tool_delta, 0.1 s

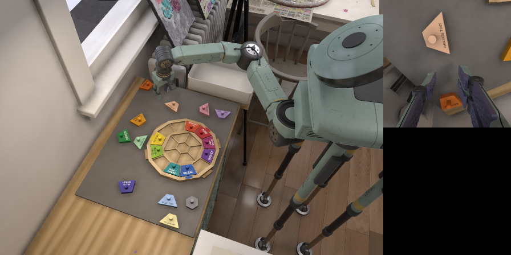R -121 1087 978, -11 98 15, -80 0 -61, 38. Base. Camera 1172, 1 82 58, 100 -2 0

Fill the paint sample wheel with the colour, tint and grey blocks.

R443503510498493490500 B500500500
